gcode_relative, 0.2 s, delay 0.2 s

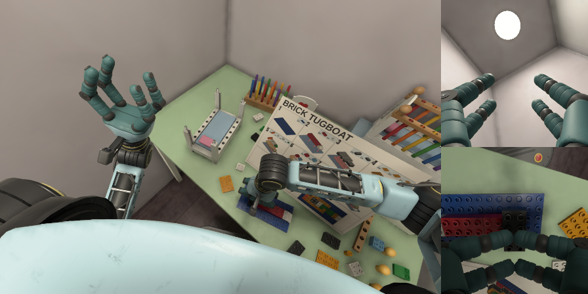R 297 -65 64, 0 0 -100, 22 98 0, 0, tips 19 -9 107, 19 7 106, -19 7 106, -19 -8 106. L 294 215 490, 14 -27 95, -2 -96 -27, 46, tips 19 31 131, 19 -32 131, -19 -31 131, -19 31 131. Base. Head 14 59. Camera 117 17 657, 50 13 -86, 25 -97 0

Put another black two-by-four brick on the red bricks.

T1 G91 G1 X0.2 Y0.1 Z-0.1 A0.0 B-0.1 C0.0 S5.1
T2 G91 G1 X0.4 Y0.2 Z-0.1 A0.0 B0.0 C0.0 S46.5
M100 (base) 32.5 7.2 0.0
